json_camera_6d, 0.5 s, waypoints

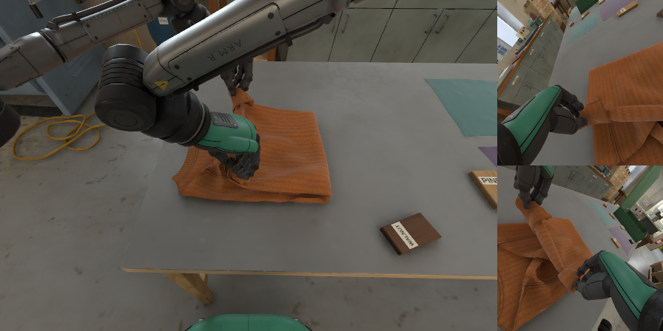R -29 -4 410, 1 61 79, 88 -38 28, 0, tips 18 44 123, 21 61 125, 3 47 125, -13 49 122, -28 51 109. L -29 -184 550, 0 61 79, -92 31 -25, 2, tips 14 -39 125, 21 -57 125, 4 -55 127, -13 -50 122, -28 -51 110. Base. Head 0 42. Camera 1235, 0 -61 -79
{"right": {"position": [-0.029, -0.004, 0.410], "rotation": [-0.468, -0.696, 0.544, 0.884, -0.375, 0.280], "gripper": 0.000, "thumb": [0.018, 0.044, 0.123], "index": [0.021, 0.061, 0.125], "middle": [0.003, 0.047, 0.125], "ring": [-0.013, 0.049, 0.122], "little": [-0.028, 0.051, 0.109]}, "left": {"position": [-0.029, -0.184, 0.550], "rotation": [0.397, 0.728, -0.560, -0.918, 0.311, -0.245], "gripper": 0.002, "thumb": [0.014, -0.039, 0.125], "index": [0.021, -0.057, 0.125], "middle": [0.004, -0.055, 0.127], "ring": [-0.013, -0.050, 0.122], "little": [-0.028, -0.051, 0.110]}, "base": [0.000, 0.000, 0.000], "head": [-0.001, 0.731]}

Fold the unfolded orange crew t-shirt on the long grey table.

{"right": {"position": [-0.055, 0.020, 0.442], "rotation": [-0.487, -0.688, 0.538, 0.873, -0.390, 0.291], "gripper": 0.000, "thumb": [0.017, 0.059, 0.116], "index": [0.021, 0.052, 0.122], "middle": [0.004, 0.041, 0.122], "ring": [-0.013, 0.049, 0.122], "little": [-0.028, 0.051, 0.109]}, "left": {"position": [-0.055, -0.160, 0.580], "rotation": [0.360, 0.739, -0.569, -0.933, 0.283, -0.222], "gripper": 0.000, "thumb": [0.017, -0.063, 0.116], "index": [0.021, -0.046, 0.122], "middle": [0.005, -0.047, 0.123], "ring": [-0.013, -0.050, 0.121], "little": [-0.028, -0.051, 0.110]}, "base": [0.000, 0.000, 0.000], "head": [-0.001, 0.731]}
